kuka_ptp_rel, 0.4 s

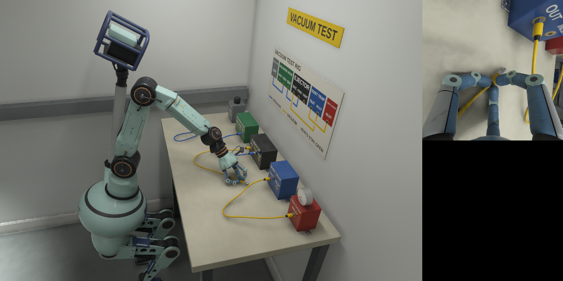R joints 15 0 120 -59 20 144, 485 -207 8, 47 -47 -75, -35 -88 32, 10, tips 0 -11 132, 13 7 133, -10 8 133. Torso joints 58. Base. Camera 75 -1176 911, 22 81 -55, 97 -25 2

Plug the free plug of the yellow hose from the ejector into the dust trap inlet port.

PTP_REL {A1 0.00, A2 -0.04, A3 -0.10, A4 0.33, A5 0.08, A6 -0.36}
GRIP(0.0)
SET_thumb({thumb_x 0.0, thumb_y 0.8, thumb_z -2.1})
SET_index({index_x -3.6, index_y -2.0, index_z -3.3})
SET_middle({middle_x 4.3, middle_y -2.3, middle_z -3.4})
